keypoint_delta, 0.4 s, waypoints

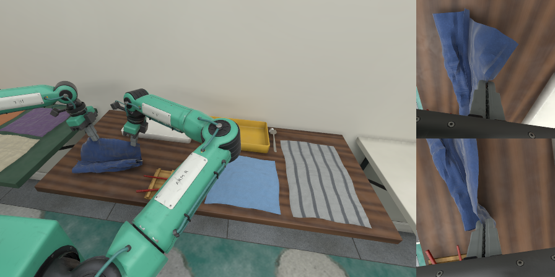R -286 579 692, -24 97 3, 15 0 99, 2. L -456 577 716, 24 97 -4, 15 0 99, 2. Base. Camera 698, 2 62 78, 100 -4 0

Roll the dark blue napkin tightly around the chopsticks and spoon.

R500475502500499495501499504 L500475502501500504500500495
